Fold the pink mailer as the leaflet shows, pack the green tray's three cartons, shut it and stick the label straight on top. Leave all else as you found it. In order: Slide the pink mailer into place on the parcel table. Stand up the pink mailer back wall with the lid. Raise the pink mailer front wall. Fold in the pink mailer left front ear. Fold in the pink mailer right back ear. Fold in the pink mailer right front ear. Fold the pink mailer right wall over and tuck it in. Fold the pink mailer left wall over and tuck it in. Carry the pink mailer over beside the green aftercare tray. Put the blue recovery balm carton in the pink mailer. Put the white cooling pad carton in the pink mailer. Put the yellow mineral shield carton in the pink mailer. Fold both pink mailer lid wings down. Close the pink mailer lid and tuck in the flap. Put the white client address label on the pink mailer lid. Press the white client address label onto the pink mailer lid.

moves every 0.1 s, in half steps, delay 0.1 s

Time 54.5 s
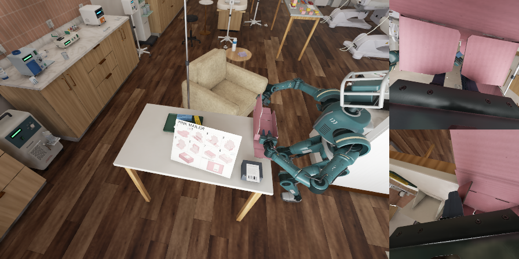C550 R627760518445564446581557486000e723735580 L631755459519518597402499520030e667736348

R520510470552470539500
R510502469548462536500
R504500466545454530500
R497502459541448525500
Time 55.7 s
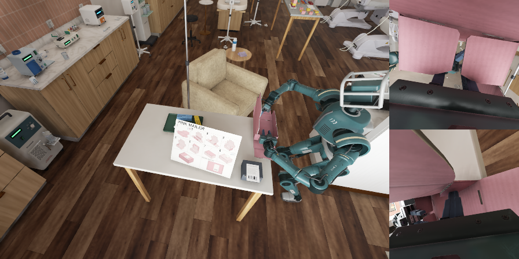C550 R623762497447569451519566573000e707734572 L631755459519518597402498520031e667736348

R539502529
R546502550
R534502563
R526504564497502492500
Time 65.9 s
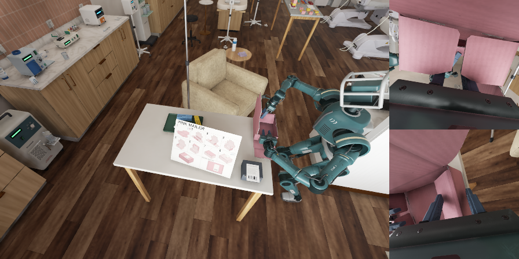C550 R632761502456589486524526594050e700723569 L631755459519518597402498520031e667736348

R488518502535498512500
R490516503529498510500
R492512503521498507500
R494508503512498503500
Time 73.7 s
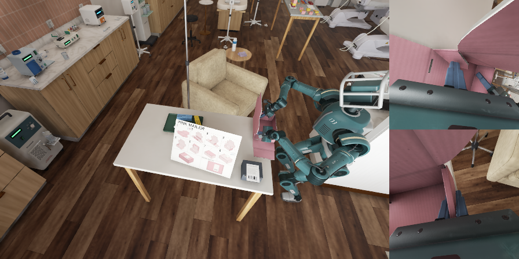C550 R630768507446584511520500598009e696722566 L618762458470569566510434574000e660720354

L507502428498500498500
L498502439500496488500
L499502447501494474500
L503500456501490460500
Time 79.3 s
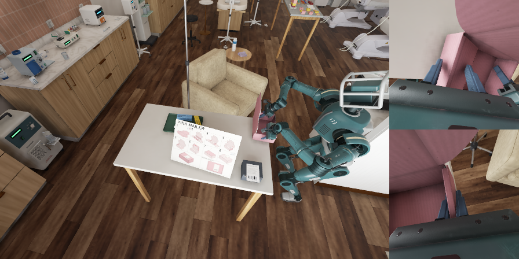C550 R630768507447584512521500598009e696722566 L624760453478589539511463592051e658705359

L490516503474500529500
L488518502472500529500
L488520502472502527500
L488518502473504525500
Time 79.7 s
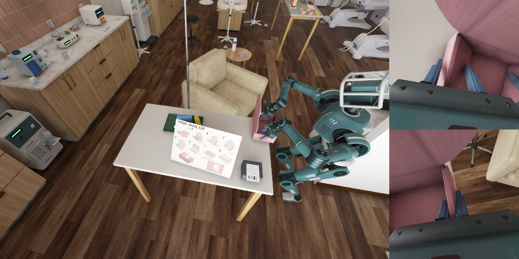C550 R630768507447584512521500598009e696722566 L622763454458588523518484597050e656700367

L490514501475502523500
L494510501484500512500
L496506500494500503500
hold
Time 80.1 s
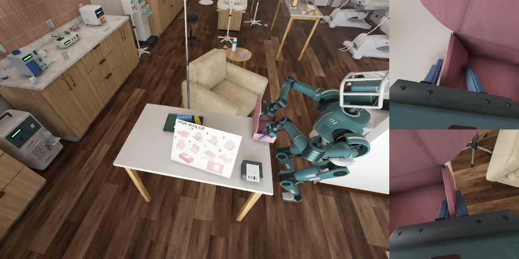C550 R630768507447584512521500598009e696722566 L620766454447584511521500598050e654698376

hold
L497502496500500500460
L493502491500500500460
L494502485500500500460
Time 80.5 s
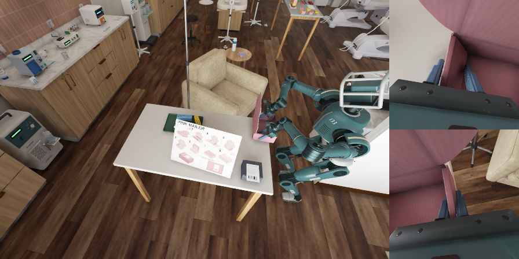C550 R630768507447584511521500598009e696722566 L620766454447584511521500598040e654698376

L494500483500500500464
L494500485
L494502483
hold
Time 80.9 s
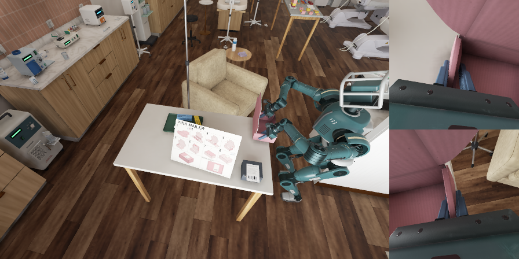C550 R630768507447584511521501598009e696722566 L619765451447584513521498598020e655699372

hold
L497504496
hold
L496506500498500500497
L496512500e499496506
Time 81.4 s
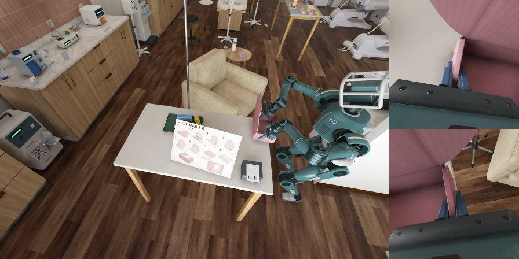C550 R630768507447584511521500598009e696722566 L619765450447584512521499598009e655699371

L496520500
L496528500498498500506
L496534498
L498534498
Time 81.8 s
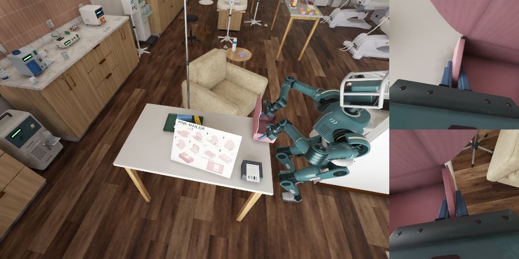C550 R630768507447584511521500598009e696722566 L619766450446583512521500598010e655698372

L498532498
L498528498
hold
hold
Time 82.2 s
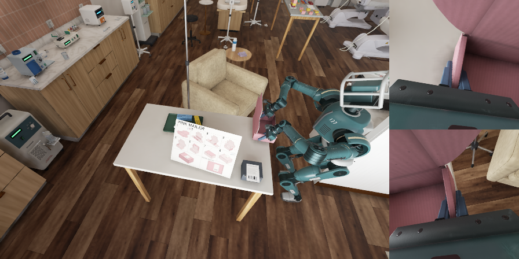C550 R630768507447584511521500598009e696722566 L619769450447584512521500598010e654699373

R500496500 L498508500500500500500
R502480500500500500500 L500488500
R515464496 L512470498
R531456494 L529458494
R539460493 L539458493
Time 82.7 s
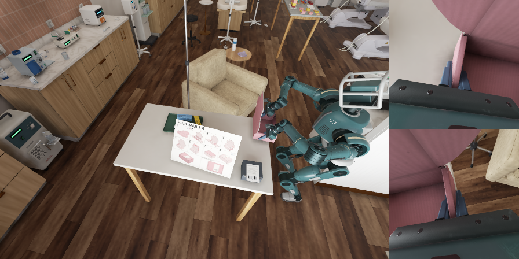C550 R631764506447584512521500598009e696721566 L620766450447584512521499598010e655698371

R537466493 L539462493
R523480495 L525478495
R508494499 L508492497
L500500500
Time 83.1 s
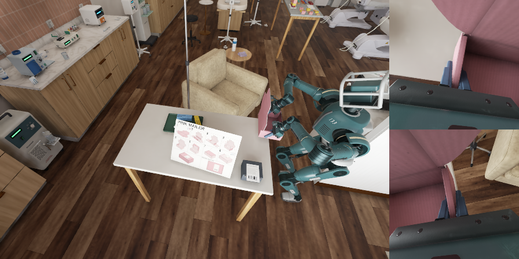C550 R638757505446584511521501598009e698717567 L627758448447584512521500598010e657693369

hold
hold
B500501499
B499503498
B498504497
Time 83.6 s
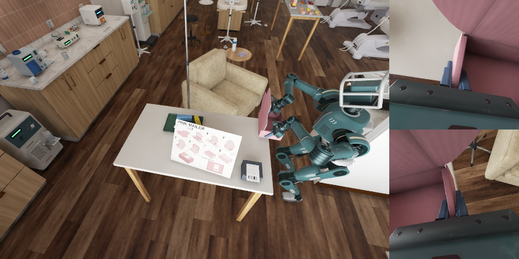C550 R638757505447584511521501598009e698717567 L627758449447584512521500598009e657693369

B497506495
B496508493
B495510492
B495512491
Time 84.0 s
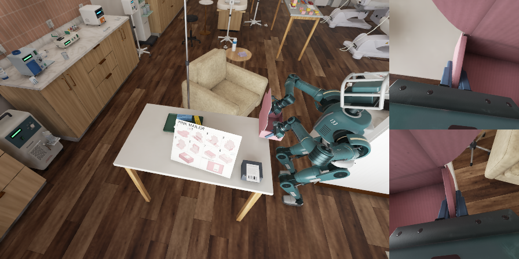C550 R640757504447584512522501598009e700717565 L628758448447584513523500597009e657693368

B494514490
B493515488
B492517487
B492519486
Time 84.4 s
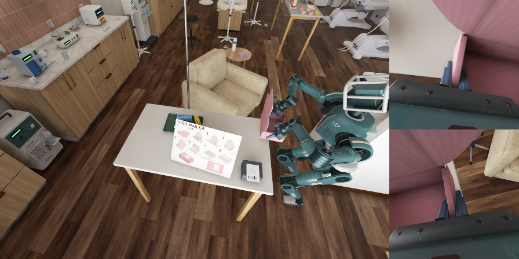C550 R643757501447584513525501597009e705717560 L630758445447584514526500597009e656693364

B491520484
B490522483
B489523482
B489525481
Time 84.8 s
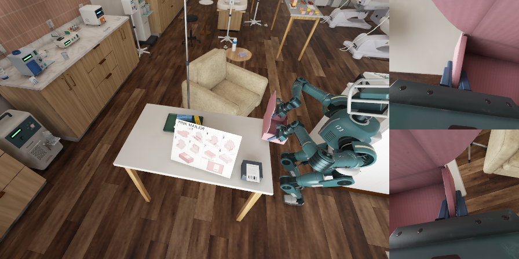C550 R648757497448584516530501595009e713717553 L632758441448584517530500595009e654693359

B488526479
B488528478
B487529478
B487530477
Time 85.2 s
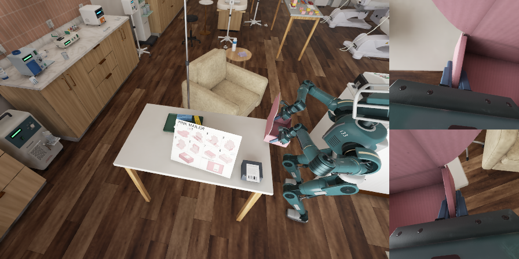C550 R654757491449584519536501593009e722717543 L634758436449584520536500593009e652693353

B486531476
B486533474
B485534474
B485535473
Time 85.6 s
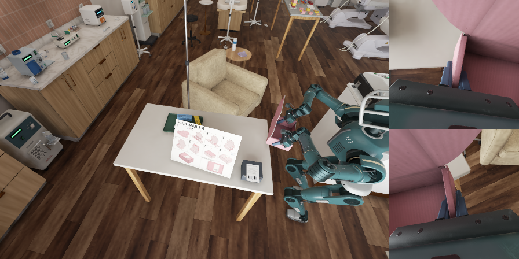C550 R660757483450584523543501590009e733717530 L637758430451584524543500590009e648693346

B484535472
B484537471
B484537471
B483538471
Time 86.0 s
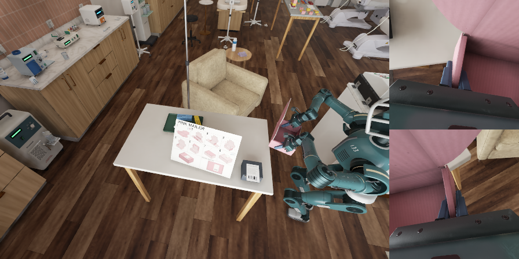C550 R667757473452584527550501586009e743717514 L639758423453584528551500586009e643693338

B483538471
B483539470
B483540469
B482541469
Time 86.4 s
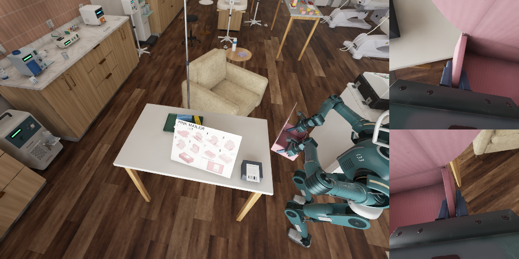C550 R674757462455584531558501582009e753717496 L641758415456584532558500581009e637693330

B482540469
R500500500 B482541468
B483540469
B483541468
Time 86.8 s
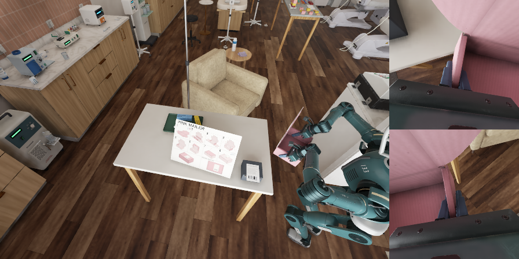C550 R679757450458584535565501576009e761717476 L642758406459584536566500575009e630693322

B482541468
B482541469
B482541469
B483540469
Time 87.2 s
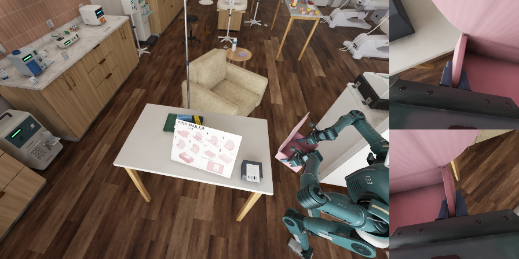C550 R684757438462584539573501569009e768717455 L643758397463584540573500569009e622693315

B483540468
B483539470
B483539470
B483538471
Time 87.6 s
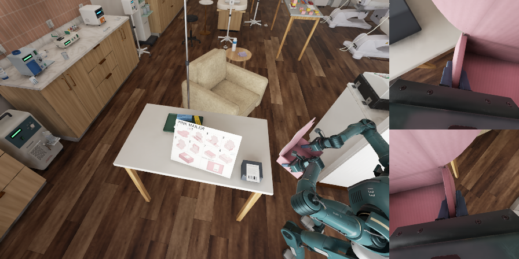C550 R687757425466584543579501562009e772717435 L642758389467584543579500561009e614693309

B483537471
B484536472
B484536472
B485535473
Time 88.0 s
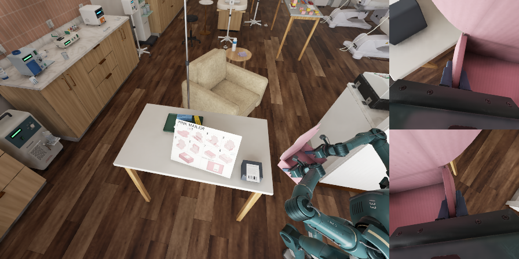C550 R689757413470584546584501554009e775717415 L641758381471584546584500554009e606693304

B485534473
B486532475
B486532476
B487531477
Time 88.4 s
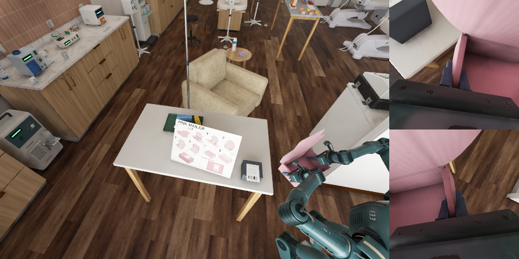C550 R689757402474584548588501547009e775717397 L639758374475584548588500547009e598693300

B487529477
B487527478
B488526480
B489525481
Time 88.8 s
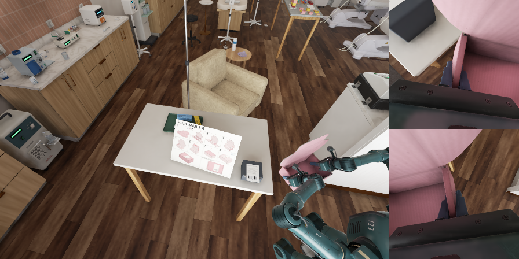C550 R689757392477584550591501541009e775717381 L637758368478584550591500540009e591693297

B490524481
B490522483
B491520484
B491519485
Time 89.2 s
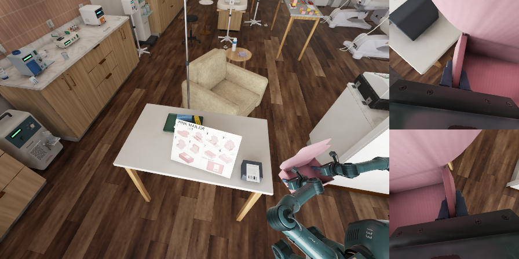C550 R689757385480584551593501536009e773717368 L635758363481584551594500535009e585693295

B492517487
B493515488
B494513489
B495512491
